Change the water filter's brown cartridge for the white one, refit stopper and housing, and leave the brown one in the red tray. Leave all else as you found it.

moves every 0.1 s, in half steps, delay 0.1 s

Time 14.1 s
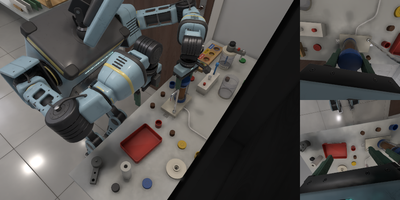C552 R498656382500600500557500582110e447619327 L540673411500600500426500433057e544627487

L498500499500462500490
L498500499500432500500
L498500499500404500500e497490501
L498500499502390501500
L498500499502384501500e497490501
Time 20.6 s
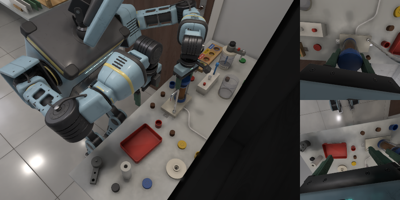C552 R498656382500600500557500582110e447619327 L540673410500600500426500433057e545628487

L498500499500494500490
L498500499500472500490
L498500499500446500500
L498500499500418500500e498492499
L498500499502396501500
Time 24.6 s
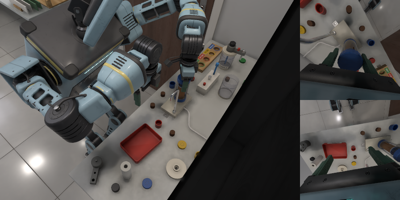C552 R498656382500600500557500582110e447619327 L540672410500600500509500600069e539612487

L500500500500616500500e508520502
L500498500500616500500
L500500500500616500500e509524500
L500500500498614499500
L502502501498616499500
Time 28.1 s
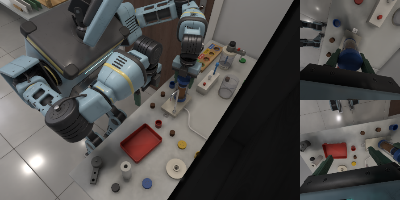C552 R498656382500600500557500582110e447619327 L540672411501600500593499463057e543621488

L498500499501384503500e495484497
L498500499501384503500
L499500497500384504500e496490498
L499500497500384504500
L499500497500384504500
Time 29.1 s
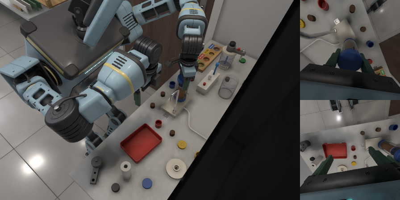C552 R498656382500600500557500582110e447619327 L540671411500600501477499597057e539611487

L499500497499412502500e494486499
L500498500500436500500
L500498500500468500500
L500496500
L500492500
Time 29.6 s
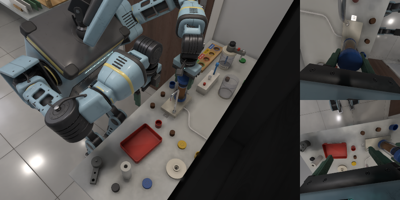C552 R498656382500600500557500582110e447619327 L540671410500600500426500568057e537607487

L500492500
L500494500
hold
hold
L500498500
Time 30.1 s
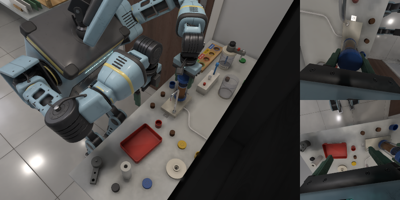C552 R498656382500600500557500582110e447619327 L540670410500600500426500568057e537607487

L500484500
L500466500
L500440500
L500424500e486478502
L501416498e485478500
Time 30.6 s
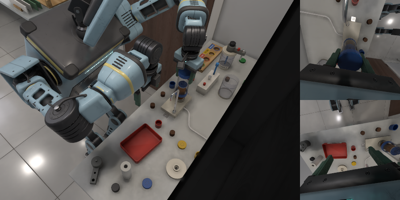C552 R498656382500600500557500582110e447619327 L540660410500600500427500568057e535604487

L500416500e486478496
L500422504e489482499
R502502501498500499460 L503438512e495492506
R508506506496496494460 L505462536e499502530
R517510515494492489460 L506488562
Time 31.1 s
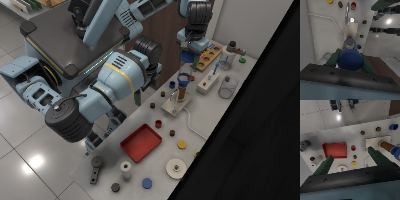C552 R498656382501600499557500582101e447619328 L540641412500600500427500568057e532599487

R530520525487486481467 L509514586
R542528533482482472500 L510534597
R552532540481478465500 L509554590
R558534545481476460500 L508570581500500500500e505556584
R561536549483474457500 L507580570
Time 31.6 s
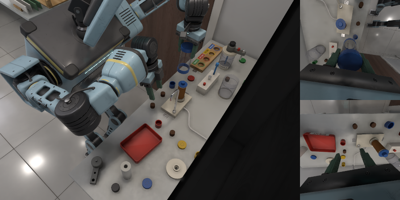C552 R509663391526596488543500591060e451619333 L542649436500600500427500568057e532605509

R562534551484474455500 L506586558
R560530552486474454500 L502590534
R559528554488474455500 L500590515
R554522550491476458500 L499572502e508528506
R547514542495478464500 L500550500e508524502
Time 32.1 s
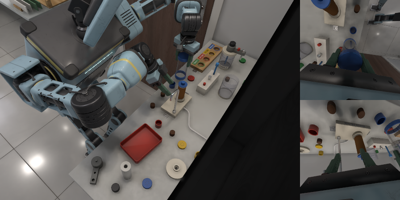C552 R525672405565574487519500598060e459622341 L543673446500600500427500568057e533619522

R532508530497484472500 L500532500
R521504521498490481500 L500520500
R510502511498494490500 L498510499
hold
hold
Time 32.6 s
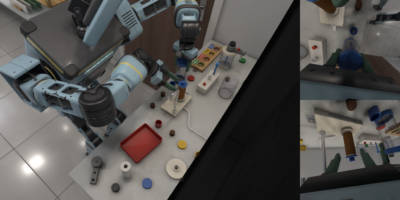C552 R532674411579561493508500600060e462626344 L543679446500600500427500568057e534622523

hold
hold
L500500500
L500500500500500500521
hold
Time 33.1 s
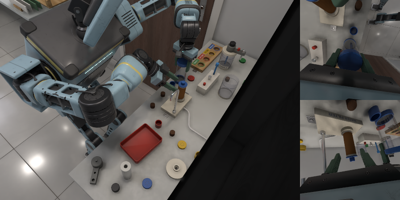C552 R532674411579561494508500600060e462626344 L543679446500600500427500568057e534622523

hold
hold
hold
hold
R509510500 L500484500
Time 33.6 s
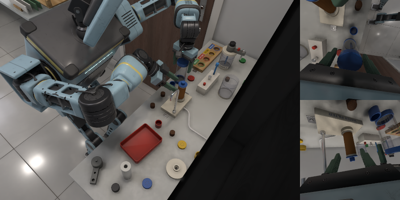C552 R532674411579561493508500600060e462626344 L543679446500600500427500568078e534622523

R521522499 L500466500
R530530497 L500444500
R537532497 L501432498500502500462
R529526498 L500438496500510500500
R521518499500500500460 L501454494500520500500
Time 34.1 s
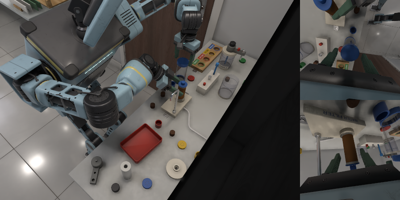C552 R539680410579561493508500600060e464630346 L543667446500600500428500569066e533618522

R512508499500500500460 L499476488500542500500e505496485
R504502500500500500460 L498492481500564500500e509500480
R500500500500500500460 L497498474500584500500e512500475
R498500499500500500464 L497498468500598500500e514500471
L497500468500604500500e514504469
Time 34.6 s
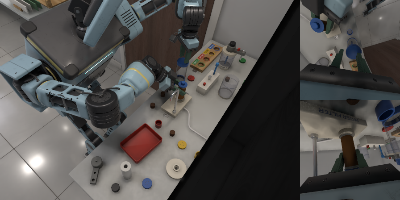C552 R541682410579561493508500600035e465632347 L543662441500600500476500597040e534616518

L497500468500604500500e512500470
L497500468498608499500e513504468
L496500467498608499500e513506468
L496502467500606500500e513506468
L497500468500606500500e511504468
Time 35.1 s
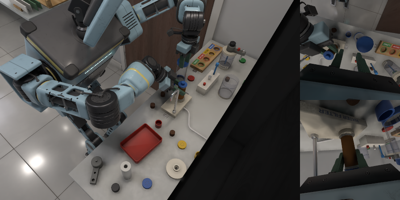C552 R541682410579561494508500600035e465632346 L542662432500600500569500572040e538617509

L497500468500606500500e510506469
L497500468500606500500e511508468
L496500467498606499500e510508465
L496498467498606499500e508508468
L497500468500606500500e507506466
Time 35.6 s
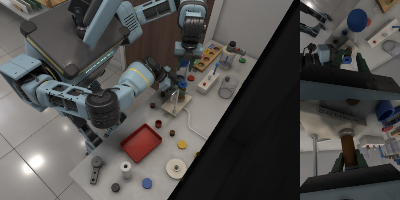C552 R541682410579561494508500600035e465632346 L541662423500600500598500481040e541618500

L497500468500608500500e507508466
L497500468498608499500e507512466
L496500467498606499500e506512468
L497498470500598500500e504508467
L497500472500588500500e504508469
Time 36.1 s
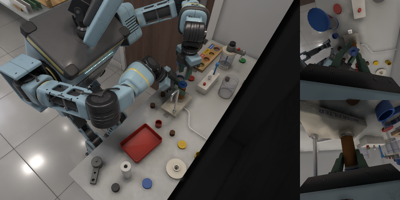C552 R541682410579561494508500600035e465632346 L540661414500600500536500407040e543621491

L499500479498568499500
L499500488498544499500
L499500493500522500500
L499500497
hold
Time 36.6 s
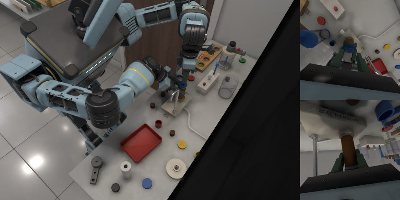C552 R541682410579561494508500600035e465632346 L539661410500600500491500400040e543622486

hold
hold
L500510500
L498522499
L499532497
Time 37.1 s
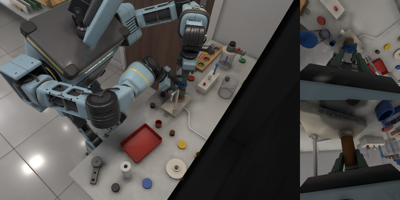C552 R541682410579561494508500600035e465632346 L539663410500600500492500400040e543622486

L501534498
L500530500
L498520499
L500510500
L500504500
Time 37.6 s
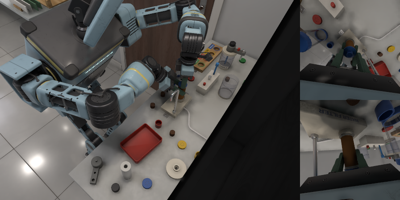C552 R541682410579561494508500600035e465632346 L539670410500600500492500400040e544625486

hold
L500500500500500500460
hold
hold
hold
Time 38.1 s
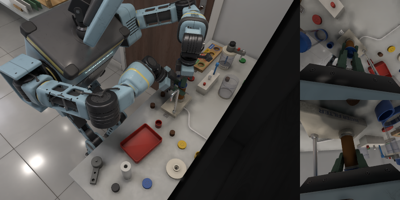C552 R541682410579561494508500600035e465632346 L539670410500600500492500400017e544625486

hold
hold
L500494500e501504498
L500486500
L500480500
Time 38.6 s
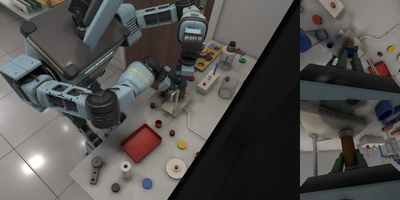C552 R541682410579561494508500600035e465632346 L539670410500600500492500400017e544626486

L500476500
L498474499
L498482499
hold
hold
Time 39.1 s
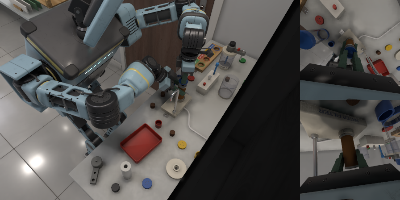C552 R541682410579561494508500600035e465632346 L539665410500600500492500400017e543624486

hold
hold
L501486503
R500498500 L500472509
R500486500 L501468531
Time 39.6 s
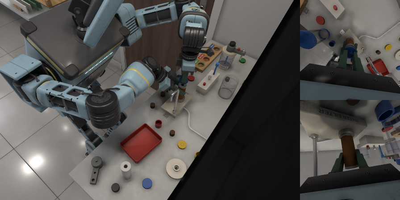C552 R541682410579561494508500600035e465632346 L539663411500600500492500400017e543623486

R500470500 L501472555e492480556
R497456501 L500472580
R494448504 L498472594
R482442514 L501478593e479494587
R471436524 L501480582e476492575
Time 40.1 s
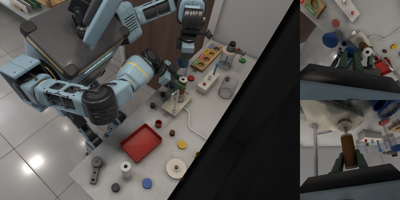C552 R540672411579561493508500600035e463627346 L539655430500600500492500400017e541619502

R457430526501504498500 L498484561
R445428523501506498500 L499488539
R440442501500512500500 L500494518
R439462474502518501500
R443488442502524501500
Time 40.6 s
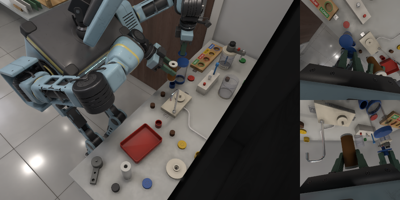C552 R526655414579560488515500599035e460615348 L539652442500600500492500400017e536619516

R447510420500528500500
R454524410500530500500e469492457
R458532405499530502500e470502455
R459536404499530502500e471510453
R459538404500530500500
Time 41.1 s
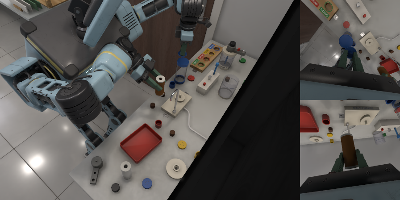C552 R513659392573561468540500592035e452613338 L539652442500600500492500400017e537619515

R461534404500530500500 L500500500
R460534406500530500500
R457536407500530500500
R459534408499530502500
R461532413499528502500e461510464
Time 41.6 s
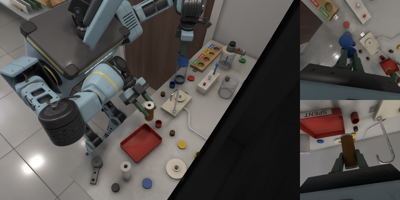C552 R501669366561561449564500577035e443618325 L539652442500600500492500400017e537619515

R465528424500524500500e461490475
R473520443500518500500e470488484
R484512464500512500500e481494489
R492506483e492504494
hold
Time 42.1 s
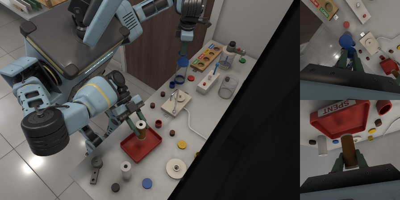C552 R494675350552561440576500565035e434617318 L539652442500600500492500400017e536619515

hold
hold
hold
R500514500
R500528500
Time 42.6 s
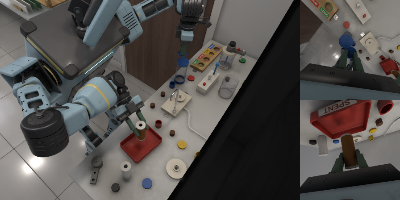C552 R494675350552561440576500565035e434618317 L539652442500600500492500400017e536619515

R500544500
R499554502
R499550502
R500538500
R500526500
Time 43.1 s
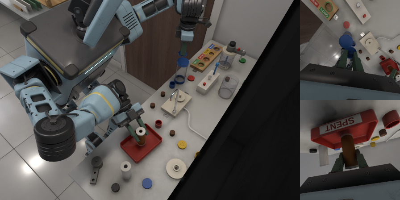C552 R494687350552561440576500565035e438625317 L540652442500600500492500400017e536619515

R500518500
hold
hold
hold
R500502500
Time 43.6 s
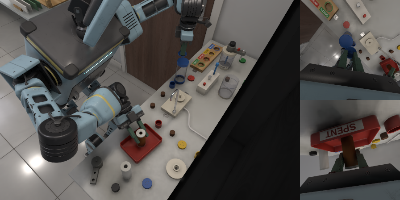C552 R494689350552560439576500565035e439627318 L539652442500600500492500400017e536619515

R500500500500500500521
hold
hold
hold
hold
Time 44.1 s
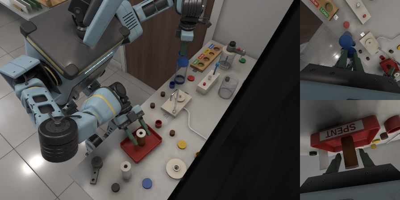C552 R494689350552560439576500565056e439627318 L539652442500600500492500400017e537619515

hold
R491492509
R484480519e508468517
R476468528e508444526
R470458530502500501504e500450520
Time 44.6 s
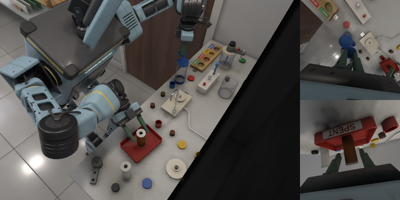C552 R492687353552560439576500565056e440624319 L539652441500600500492500400017e537619515

R473448510503500504500
R479442479505500504500
R477444450507500508500
R472450427509502509500
R468472412511502510500
